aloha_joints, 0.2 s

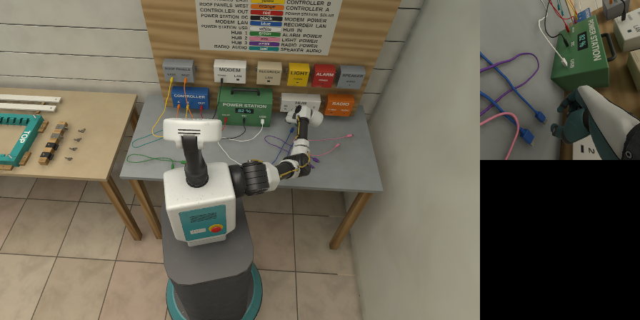R joints 32 44 60 69 -61 -88, 562 -557 883, 41 -30 -86, 62 78 3, 14, tips 15 26 124, 15 68 126, 6 43 74, -10 40 66, -22 39 59. Torso joints 373. Base. Camera -564 -7 2168, 59 -14 -80, -21 -98 1
[0.558, 0.770, 1.050, 1.203, -1.072, -1.540, 0.15, 0.015, 0.026, 0.124, 0.015, 0.068, 0.126, 0.006, 0.043, 0.074, -0.010, 0.040, 0.066, -0.022, 0.039, 0.059, 0.373, 0.000, 0.000, 0.000]

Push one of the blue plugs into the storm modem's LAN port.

[0.536, 0.772, 1.071, 1.204, -1.045, -1.537, 0.15, 0.015, 0.026, 0.124, 0.015, 0.066, 0.125, 0.006, 0.043, 0.074, -0.010, 0.040, 0.066, -0.022, 0.039, 0.059, 0.373, 0.000, 0.000, 0.000]
